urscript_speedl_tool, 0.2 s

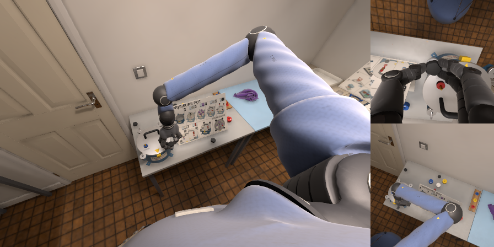R -88 734 443, 0 100 0, -88 0 -47, 23, tips 0 -23 175, 15 22 177, -15 22 177. Base. Head -19 50. Camera 899, 0 77 63, 100 0 0

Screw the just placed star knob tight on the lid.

speedl(in_tool([0.003, -0.004, 0.005, 0.00, 0.01, 0.02]), a=5)
rq_move(240)
set_thumb([0.000, -0.105, 0.050])
set_index([0.000, 0.079, 0.031])
set_middle([0.000, 0.088, 0.035])
set_base([0.000, 0.000, 0.00])
set_head([0.00, 0.00])
